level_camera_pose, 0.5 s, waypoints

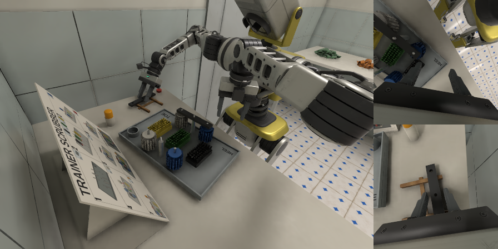R -187 487 824, -35 81 -47, -80 1 61, 38. L 175 349 518, 0 100 0, 99 0 -17, 68. Base. Camera 511, 4 61 79, 100 -7 0
R453622456465581453420501561038 L544587380500600500599500483068 B500500500

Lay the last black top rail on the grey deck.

R453619456465581453420501560000 B499500500
